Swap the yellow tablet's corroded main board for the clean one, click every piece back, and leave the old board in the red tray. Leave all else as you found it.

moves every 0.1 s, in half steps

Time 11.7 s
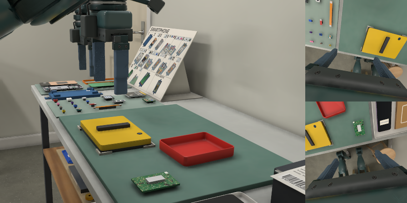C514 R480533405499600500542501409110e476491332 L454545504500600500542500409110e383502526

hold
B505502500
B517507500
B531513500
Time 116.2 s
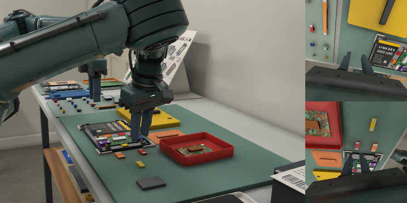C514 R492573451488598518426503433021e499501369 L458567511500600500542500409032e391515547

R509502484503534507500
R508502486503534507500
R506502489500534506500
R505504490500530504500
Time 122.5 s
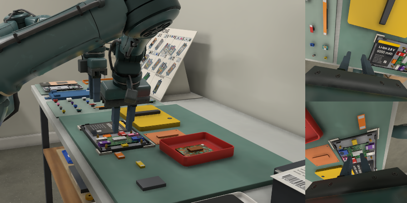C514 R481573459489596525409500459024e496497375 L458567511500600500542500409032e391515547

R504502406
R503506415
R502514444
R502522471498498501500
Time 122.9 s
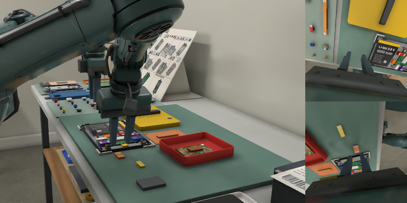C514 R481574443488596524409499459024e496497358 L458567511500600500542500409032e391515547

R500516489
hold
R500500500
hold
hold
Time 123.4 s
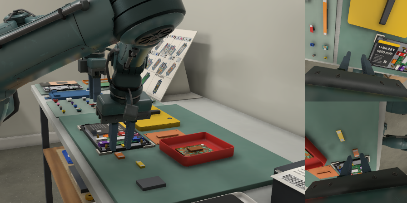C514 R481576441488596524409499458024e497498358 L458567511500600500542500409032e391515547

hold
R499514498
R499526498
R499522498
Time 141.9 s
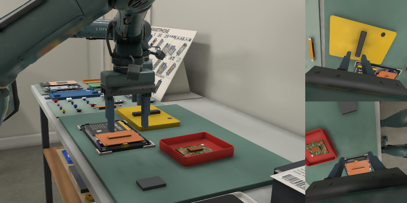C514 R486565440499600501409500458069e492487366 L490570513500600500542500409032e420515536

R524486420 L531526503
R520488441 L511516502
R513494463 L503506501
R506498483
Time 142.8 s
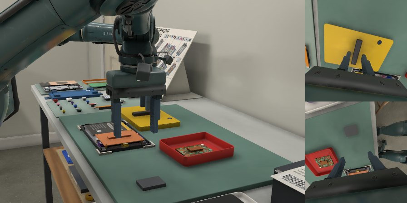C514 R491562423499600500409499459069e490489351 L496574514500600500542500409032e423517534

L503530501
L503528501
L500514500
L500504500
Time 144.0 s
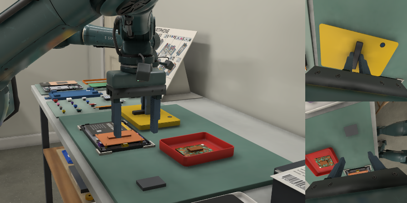C514 R491562423499600500409499459069e490489351 L497577514499600501542501409017e424519534

L487458471
L471462443
L459478422
L453492407
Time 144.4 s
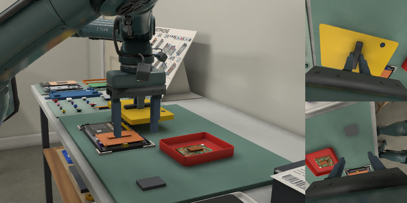C514 R491562423499600500409499459069e490489351 L490570500500600501542501409017e423513534

L451500401
L451500401
L452500405
L456504414e517486483
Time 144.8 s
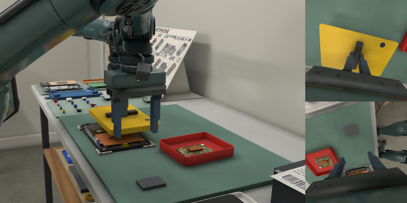C514 R491562423499600500409499459069e490489351 L480570482500600501542501409017e425511532

L470514441
L485520472
L494518490
L499510498
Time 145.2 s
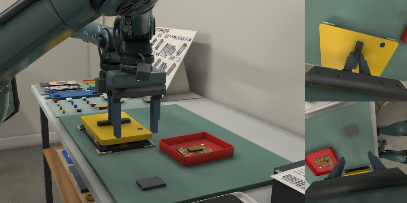C514 R491562423499600500409499459069e490489351 L476574473499600501542501409017e427511530

hold
hold
L500500500
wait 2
L497506499
L497510497
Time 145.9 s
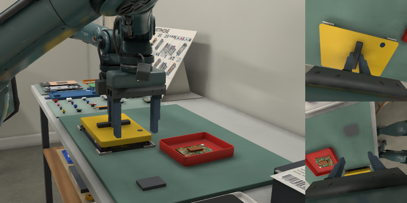C514 R491562423499600500409499459069e490489351 L476575473499600501542501409017e427512530

L497512499
L498512501
L500522500
L500534500
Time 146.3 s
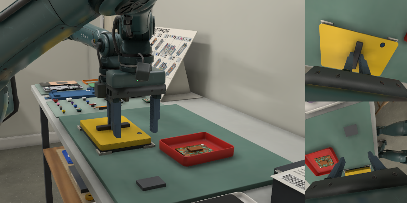C514 R491561423499600500409499459069e490489351 L475577473500600501542501409017e427513530

L500538500
hold
hold
hold
L500518500
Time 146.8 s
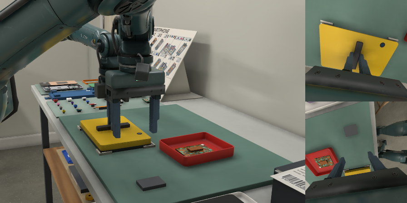C514 R491562423499600500409499459069e490489351 L476577473500600501542501409017e427513530

L500504500500500500500
L500500500
L500500500500500500515
hold
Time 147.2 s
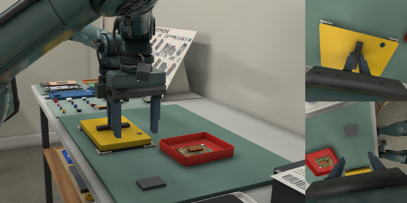C514 R491562423499600500409499459069e490489351 L476577473500600501542501409017e427513530

hold
hold
hold
hold
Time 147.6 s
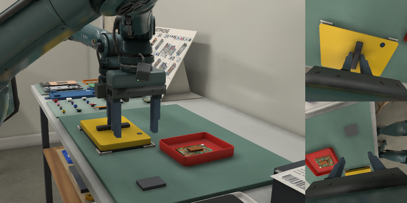C514 R491562423499600500409499459069e490489351 L476577473500600501542501409027e427513530

hold
hold
L500498500
L500484500
L499466503
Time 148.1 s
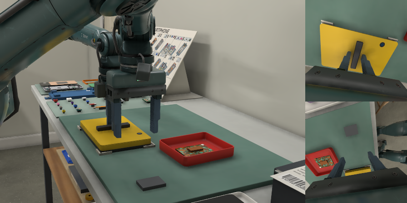C514 R491562423499600500409499459069e490489351 L475576473500600501542501409032e427512530

L490448519
L477436539e454470524
L462442562e435476536
L455454578e420490544
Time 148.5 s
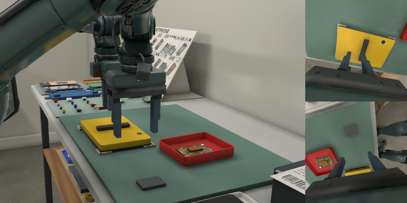C514 R491562423499600500409499459069e490489351 L472565479500600501542500409032e418507535

L452464581
L456468573
L468474555
L480484536
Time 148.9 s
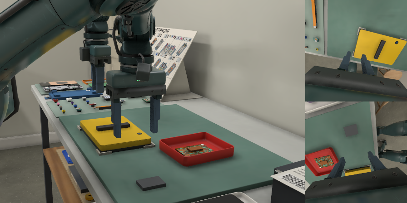C514 R491562423499600500409499459069e490489351 L462556497500600500542500409032e402508543

L490492519
hold
hold
hold
hold
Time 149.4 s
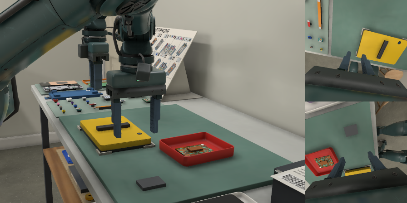C514 R491562423499600500409499459069e490489351 L461555499500600501542501409032e400508543

hold
L500500500498500501500
hold
hold
hold
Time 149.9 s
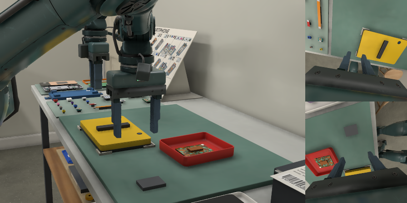C514 R491562423499600500409499459069e490489351 L461555499500600500542500409032e400509544

hold
hold
hold
hold
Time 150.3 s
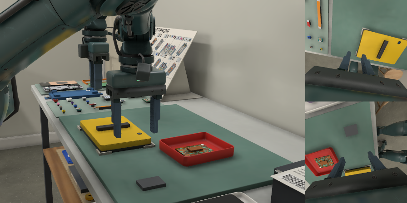C514 R491562423499600500409499459069e490489351 L461555499500600500542500409032e400509544

hold
hold
hold
hold
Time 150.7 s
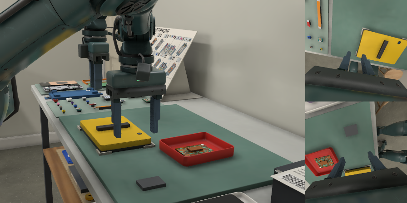C514 R491562423499600500409499459069e490489351 L461555499500600500542500409032e400509544

done
